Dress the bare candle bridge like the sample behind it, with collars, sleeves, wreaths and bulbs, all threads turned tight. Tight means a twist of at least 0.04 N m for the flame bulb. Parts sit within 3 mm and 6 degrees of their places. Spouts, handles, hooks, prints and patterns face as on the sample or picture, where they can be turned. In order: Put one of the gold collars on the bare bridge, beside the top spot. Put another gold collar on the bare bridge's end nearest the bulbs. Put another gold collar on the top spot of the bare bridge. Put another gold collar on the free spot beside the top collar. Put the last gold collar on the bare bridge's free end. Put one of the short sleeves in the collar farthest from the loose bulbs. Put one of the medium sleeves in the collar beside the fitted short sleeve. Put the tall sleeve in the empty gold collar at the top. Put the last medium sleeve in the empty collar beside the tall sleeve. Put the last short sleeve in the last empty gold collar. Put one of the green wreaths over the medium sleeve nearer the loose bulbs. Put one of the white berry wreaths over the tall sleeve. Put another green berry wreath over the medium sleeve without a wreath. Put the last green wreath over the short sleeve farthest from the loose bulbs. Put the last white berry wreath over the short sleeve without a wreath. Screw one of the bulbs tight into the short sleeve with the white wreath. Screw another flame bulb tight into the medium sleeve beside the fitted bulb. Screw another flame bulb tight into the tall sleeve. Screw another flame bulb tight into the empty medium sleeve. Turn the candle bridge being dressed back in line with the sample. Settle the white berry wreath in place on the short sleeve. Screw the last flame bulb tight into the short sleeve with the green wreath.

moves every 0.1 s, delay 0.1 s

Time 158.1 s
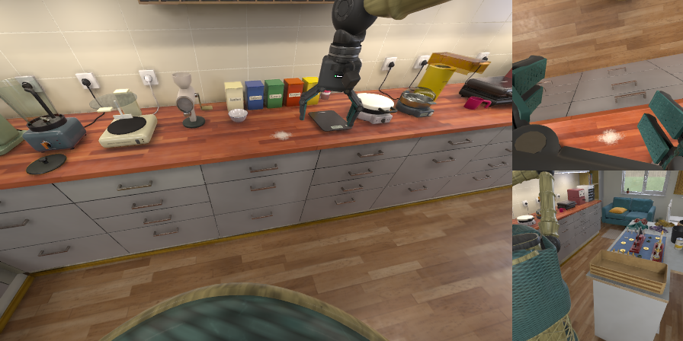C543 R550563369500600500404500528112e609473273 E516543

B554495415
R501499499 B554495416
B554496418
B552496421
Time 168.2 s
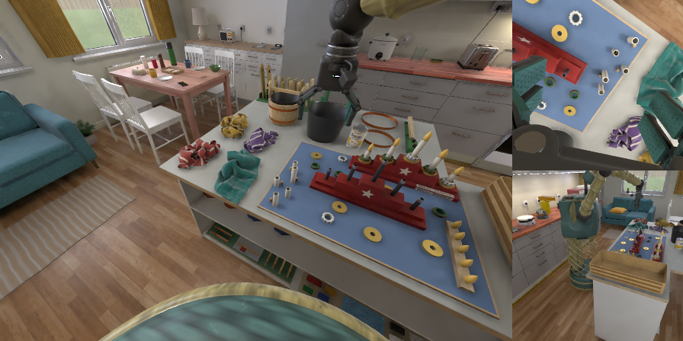C543 R547563370500600500404500527112e610473274 E515543

E407500
E389500
E391500
E413500
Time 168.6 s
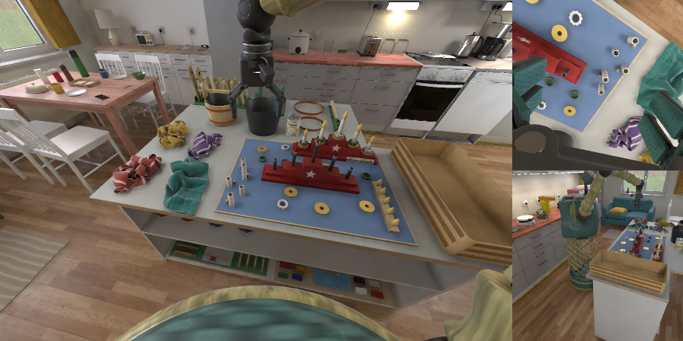C543 R493563378500600500401500489112e587473311 E494543

hold
hold
hold
hold
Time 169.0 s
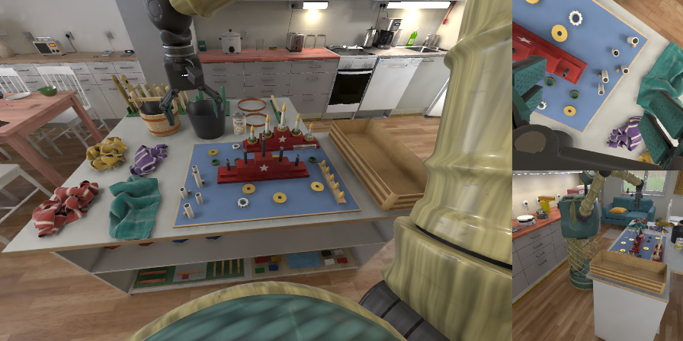C543 R459563372500600500406500466112e566473329 E480543

hold
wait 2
R503495499500498500460
R508492499500495500460
R518500499500490500461
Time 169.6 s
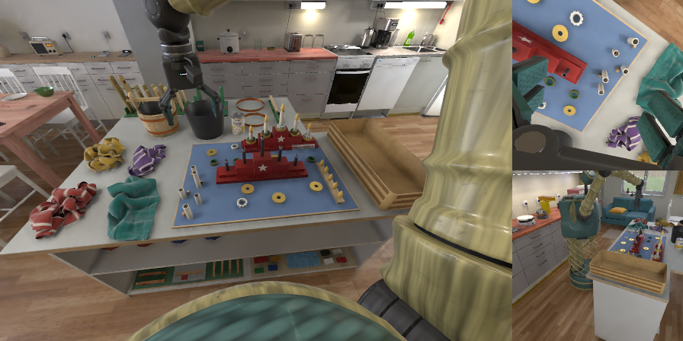C543 R459562371500600500407500464102e567473329 E480543

R526512499500486500500
R531523499500482500500e533515511
R533529498500481500500e535519513
R533532498500481500500e534520513
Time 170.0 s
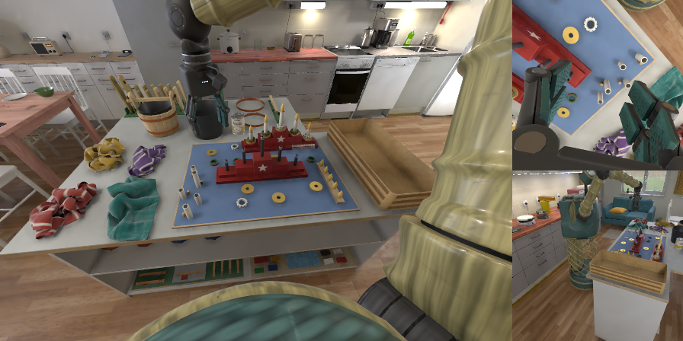C543 R470568371500600500417500444071e577477331 E480543

R532533498500481500500e532521512
R531534498500482499500e531522511
R532535498500482499500e530523510
R532535498500482500500e530523510
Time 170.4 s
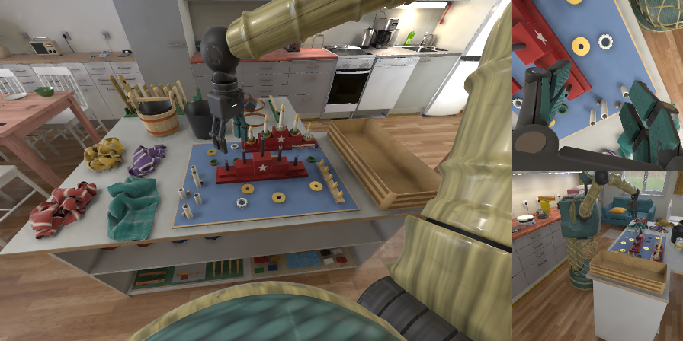C543 R484583370500600500436500423071e592486336 E480543

R531535498500482500500e530523509
R531535498500482500500e529525508
R531535498500482499500e529526506
R531535498500482499500e529527505
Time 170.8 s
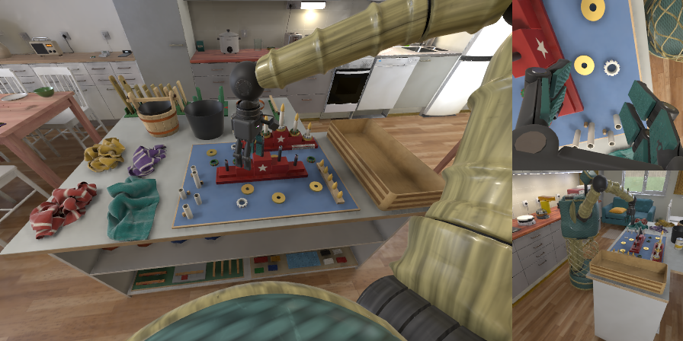C543 R498599369500600500459500409071e605496340 E480543

R531535498500482500500e529527504
R530535498500482500500e528527503
R530536498500483499500e526527502
R528538498501484499500e524527502
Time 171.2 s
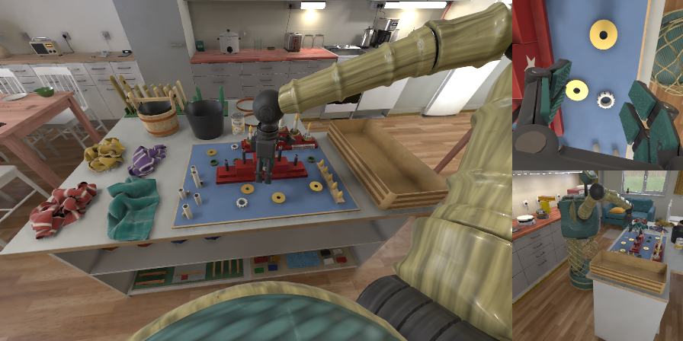C543 R511614368500600500485500401071e618508342 E480543

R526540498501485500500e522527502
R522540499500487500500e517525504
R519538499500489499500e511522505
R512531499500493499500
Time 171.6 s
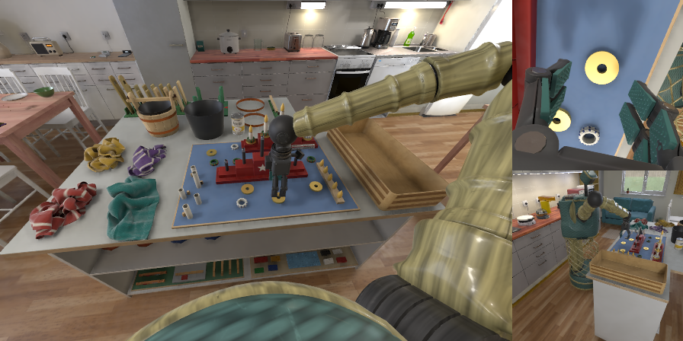C543 R522631368500600500506500400071e627520343 E480543

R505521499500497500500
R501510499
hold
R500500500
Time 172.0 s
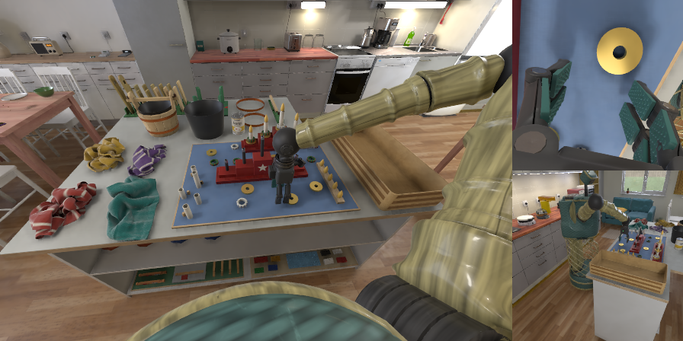C543 R525639368500600500511500401071e628525345 E480543

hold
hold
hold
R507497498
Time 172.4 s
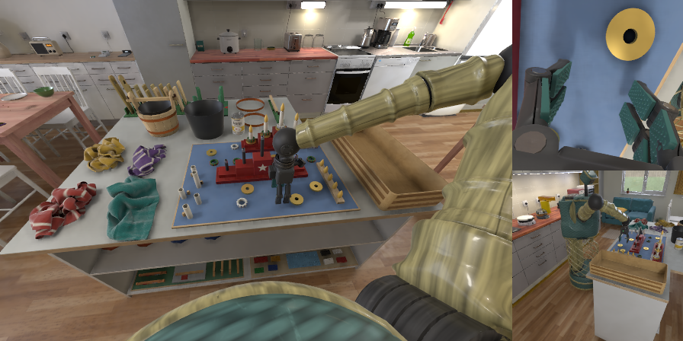C543 R525639368500600500511500401071e628525345 E480543

R515494497
R525492495
R530493495e536518475
R523499496e527518482
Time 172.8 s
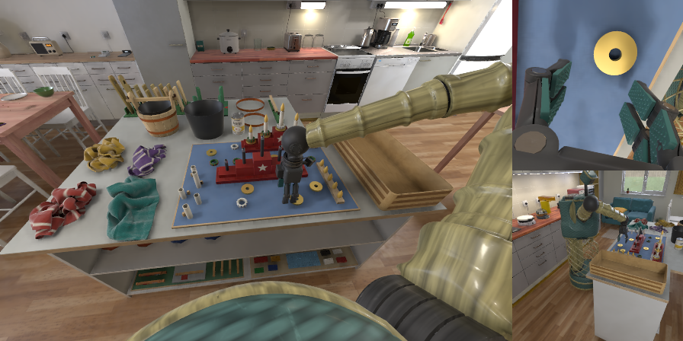C543 R532637366500600500511500401071e636527340 E480543

R513506497
R505506499
hold
hold
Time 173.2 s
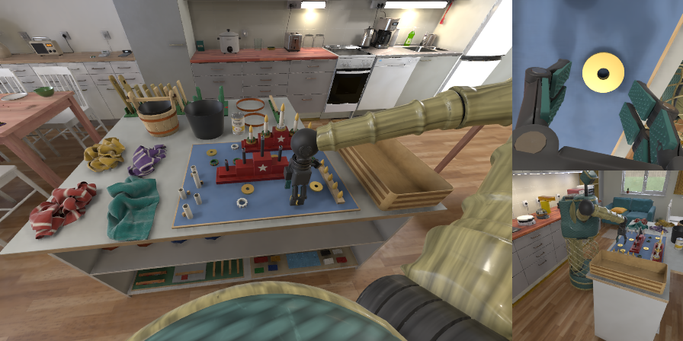C543 R538638365500600500511500401071e644533334 E480543

hold
R504495500
R509491499
R509497498
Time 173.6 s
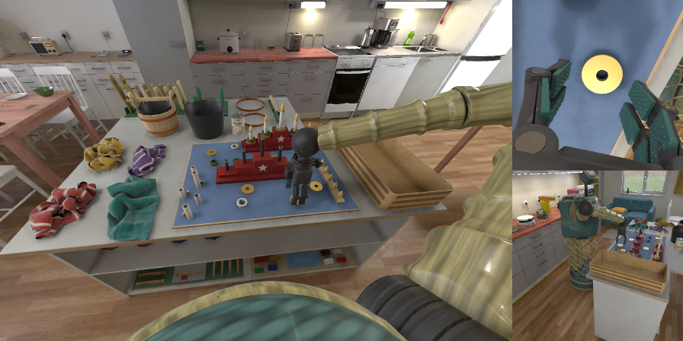C543 R539637365500600500511500401071e645533334 E480543

R506506498
R502507500
hold
hold
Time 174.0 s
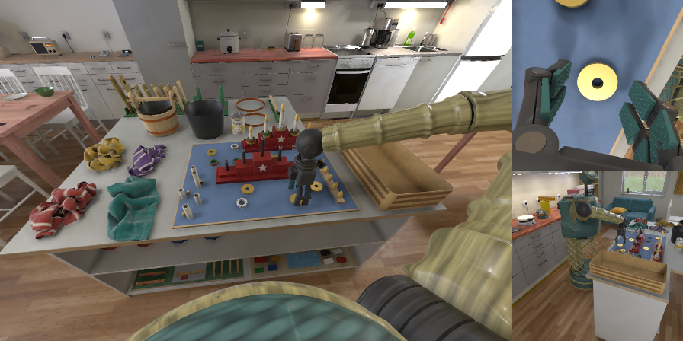C543 R541638365500600500511500401071e648535331 E480543

hold
R499507500
R499514500
R499515500e496505507
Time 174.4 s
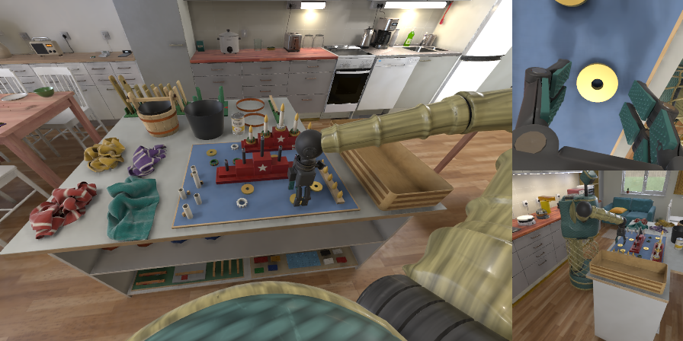C543 R541640365500600500511500401071e647535332 E480543

R500512499
R500507499501499500500
hold
R499500500500500500500
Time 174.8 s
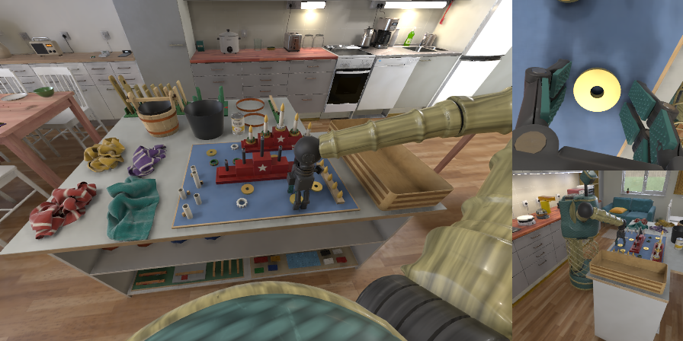C543 R541645365500600500511500401071e646537334 E480543

hold
R500500500500500500480
hold
hold
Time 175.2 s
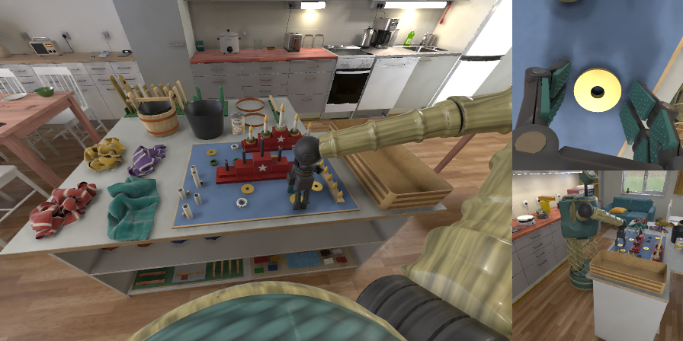C543 R541645365500600500511500401068e646537334 E480543

hold
R499499500
R499491500
R499482500
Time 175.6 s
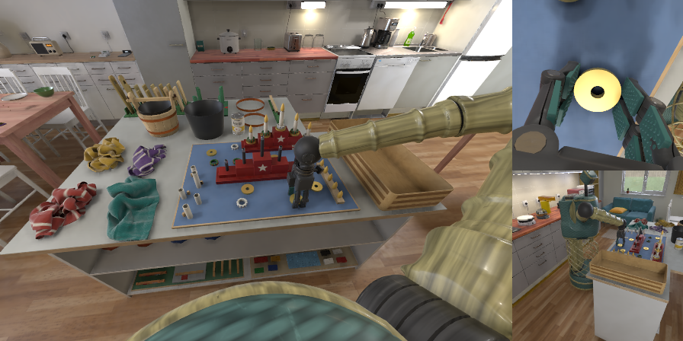C543 R541644365500600500511500401053e646537334 E480543

R499470502e505495490
R498460506e506491488
R495453512e500485491
R492452517e494480495
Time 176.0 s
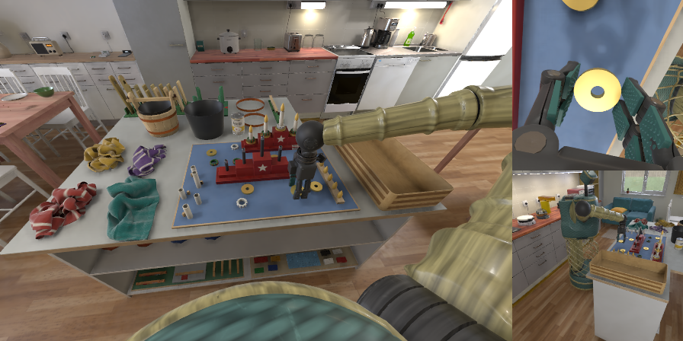C543 R541630367500600500511500401052e648534330 E480543

R489455524e487477501
R488459531e482476506
R486466536e477477511
R484471541e474478514
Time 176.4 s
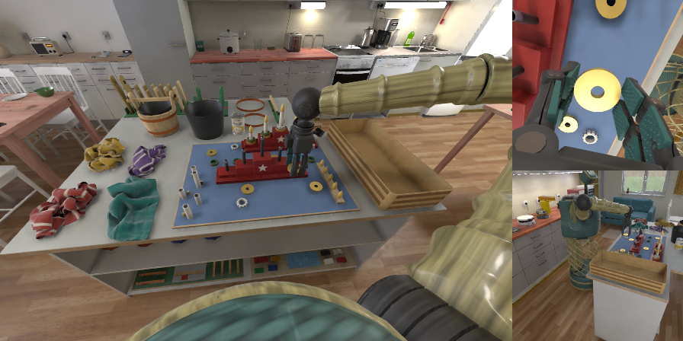C543 R536612378500600500511500401052e643525330 E480543

R483476544e471481517
R482481544e470484518
R484490541e472489519
R486499535e476494518
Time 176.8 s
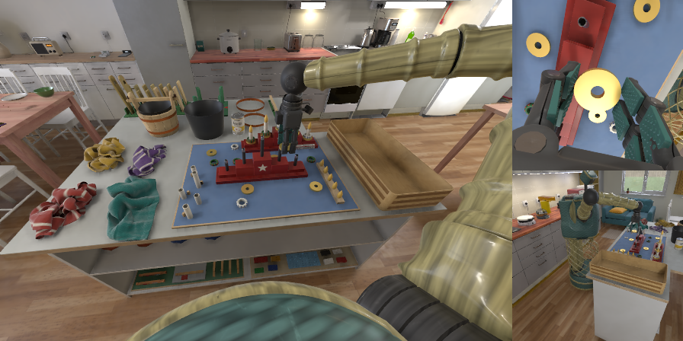C543 R529602397500600500511500401052e631516337 E480543

R492507523e484499513
R496512511e492503508
R499509503
hold
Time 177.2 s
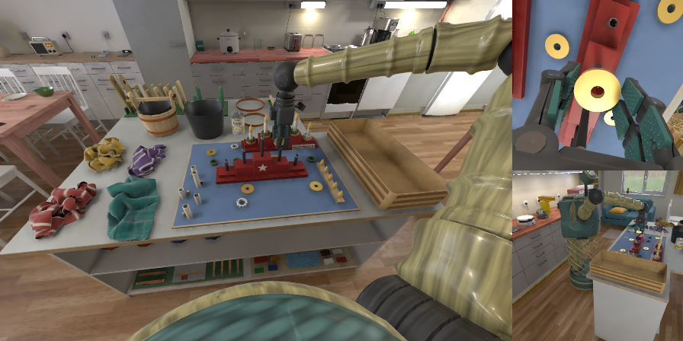C543 R526605406500600500511500401052e623515343 E480543

hold
hold
hold
R500504499
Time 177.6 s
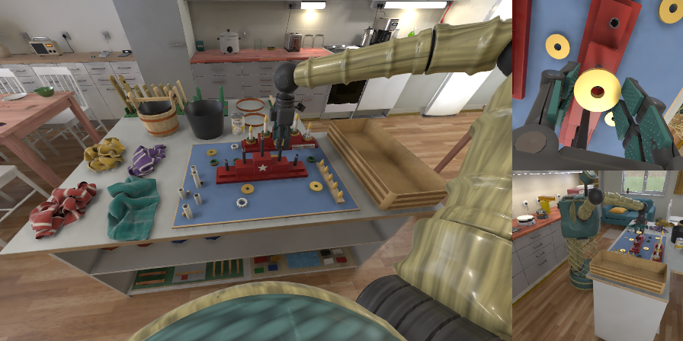C543 R526605406500600500511500401052e623515343 E480543

R500509499
R500512499
R500514499
R500520499
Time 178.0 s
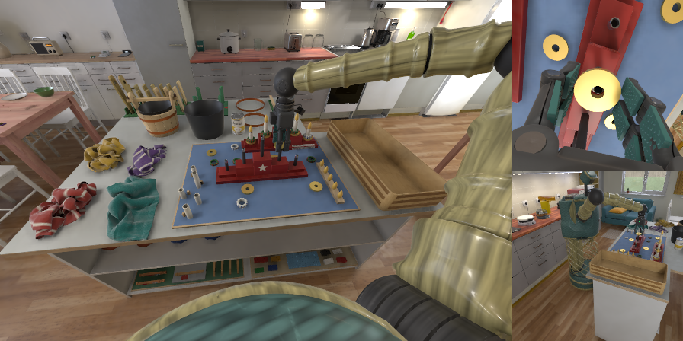C543 R526609405500600500511500401053e623516344 E480543

R499527500e498510508
R499530500e498512510
R499529500e497510509
R499522500e497507507
